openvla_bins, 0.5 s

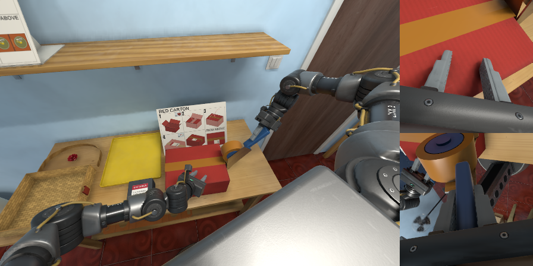R 252 26 691, -51 81 28, 79 32 52, 22. L 1 201 713, 38 -12 92, 88 35 -32, 40. Base. Head -28 48. Camera 823, 0 -67 -74

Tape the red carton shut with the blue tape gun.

125 128 127 127 127 128 1 129 128 128 128 127 128 93 128 128 128 128 128
